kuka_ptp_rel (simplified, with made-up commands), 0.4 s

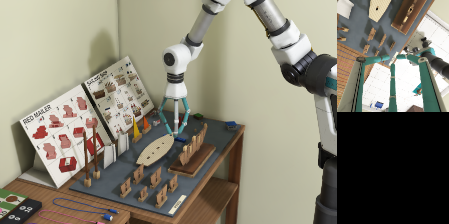R joints 152 12 132 126 27 28 -14, 353 -474 256, 0 0 -100, -53 85 0, 24, tips 0 -18 199, 16 9 200, -16 9 200. Torso joints 462. Base. Camera 1321 961 1118, -50 -76 -41, -84 54 1

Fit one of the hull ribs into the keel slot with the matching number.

PTP_REL {A1 0.00, A2 0.63, A3 0.32, A4 -0.05, A5 -0.56, A6 -0.59, A7 0.48}
GRIP(24.7)
SET_torso({t1 -7.0})
